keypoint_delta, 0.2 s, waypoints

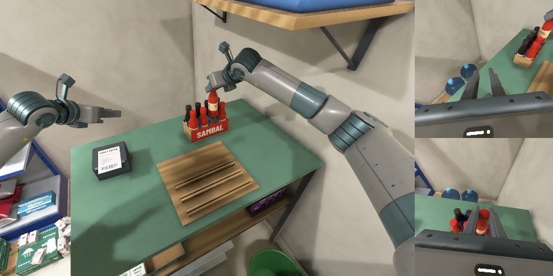R 18 376 722, -36 64 68, 88 0 47, 25. L -340 396 573, 22 57 79, 96 -1 -27, 27. Base. Head -5 42. Camera 1462, 0 67 74, 100 0 0

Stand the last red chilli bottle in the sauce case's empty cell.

R499512501522502510478502487 L500500500 B500500500
